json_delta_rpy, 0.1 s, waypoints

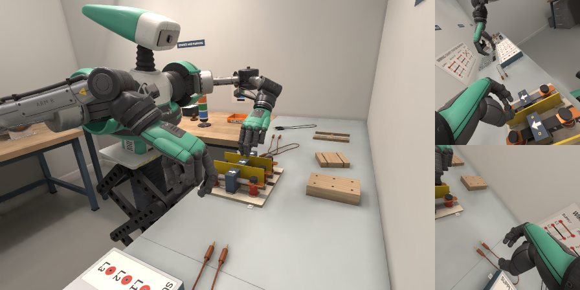R 460 -328 989, -1 -1 -100, 94 34 -1, 32, tips 15 23 124, 24 70 125, 6 70 125, -10 40 66, -22 39 60. L 445 -6 934, -10 -15 -98, -4 99 -15, 14, tips 15 -32 125, 23 -62 125, 6 -61 125, -10 -40 66, -21 -39 60. Base. Camera 701 -630 1216, -47 81 -36, 88 48 -6

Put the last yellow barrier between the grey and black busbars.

{"right": {"position": {"x": 0.2, "y": 0.6, "z": -0.5}, "thumb": {"thumb_x": 0.1, "thumb_y": -0.2, "thumb_z": 0.1}, "index": {"index_x": 0.1, "index_y": -0.1, "index_z": -0.8}, "middle": {"middle_x": -0.1, "middle_y": 0.7, "middle_z": 0.3}, "ring": {"ring_x": -0.1, "ring_y": 0.0, "ring_z": -0.7}, "little": {"little_x": 0.2, "little_y": -0.9, "little_z": -0.6}}, "left": {"position": {"x": -10.6, "y": 39.8, "z": 20.2}, "grip": 0.45, "thumb": {"thumb_x": 0.0, "thumb_y": 16.7, "thumb_z": 0.0}, "index": {"index_x": 0.0, "index_y": -16.8, "index_z": 0.0}, "middle": {"middle_x": 0.0, "middle_y": -17.0, "middle_z": 0.0}, "ring": {"ring_x": 0.0, "ring_y": 0.0, "ring_z": -0.5}, "little": {"little_x": 0.2, "little_y": 0.0, "little_z": 0.1}}, "base": {"forward": 0.0, "left": -0.1, "turn_left": 0.0}}
